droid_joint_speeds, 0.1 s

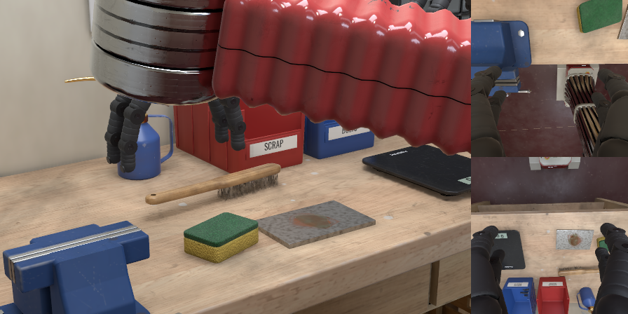R joints 119 21 -94 87 113 -97 -24, 500 -56 280, 0 0 -100, 0 100 0, 126, tips 18 -74 147, 18 74 147, -18 74 147, -18 -74 147. L joints 110 49 -96 85 -80 97 -57, 561 328 198, 0 0 -100, -3 -100 0, 124, tips 18 70 147, 18 -70 147, -18 -70 147, -18 70 147. Torso joints 433. Camera -184 748 459, 79 -53 -31, -56 -83 -1

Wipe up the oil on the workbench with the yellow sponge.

[0.00, 0.05, 0.01, 0.07, 0.00, 0.00, 0.02, 0.00, 0.000, 0.000, 0.000, 0.000, 0.000, 0.000, 0.000, 0.000, 0.000, 0.000, 0.000, 0.000, -0.10, -0.22, 0.04, -0.23, -0.04, -0.03, -0.71, 0.16, 0.000, -0.030, 0.001, 0.000, 0.031, 0.002, 0.000, 0.031, 0.002, 0.000, -0.031, 0.002, 0.000]
